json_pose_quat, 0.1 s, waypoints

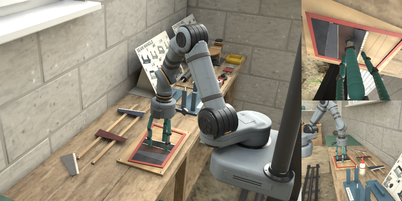R 412 -19 29, 0 8 -100, 87 -50 -4, 70. Base. Camera -41 1135 855, 36 -82 -45, -91 -41 3
{"arm": {"position": [0.412, -0.019, 0.029], "rotation": [0.033, -0.865, -0.500, -0.019], "gripper": 0.070}, "base": [0.000, 0.000, 0.000]}

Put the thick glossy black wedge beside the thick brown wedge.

{"arm": {"rotation": [0.032, -0.865, -0.501, -0.019], "gripper": 0.080}, "base": [0.000, -0.001, 0.000]}
